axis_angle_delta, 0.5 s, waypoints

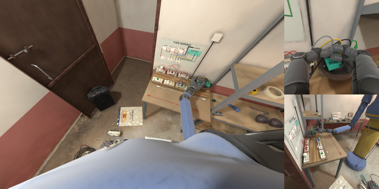R 777 -715 926, 66 -75 -10, -75 -66 2, 3, tips 0 -14 159, 15 11 161, -15 12 161. Base. Camera 123 -12 1735, 53 -4 -84, -8 -100 0

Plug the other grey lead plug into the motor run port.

position: 0.0 0.0 -0.1; rotation: -0.47 0.82 0.33 0.1; gripper: 1.7; thumb: 0.0 -0.6 0.0; index: 0.0 0.9 0.0; middle: 0.0 0.7 0.0
base: 0.0 0.0 0.0
